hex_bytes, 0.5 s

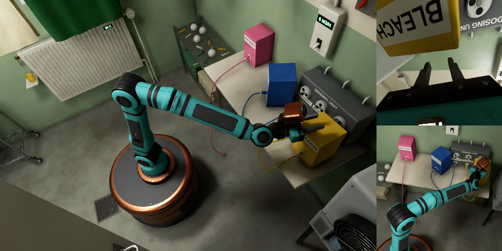R 350 840 553, 99 -2 15, -15 0 99, 42. Base. Camera 1888, -15 80 57, 98 19 0

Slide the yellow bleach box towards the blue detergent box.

80E54A8AE660833803E8A800800800
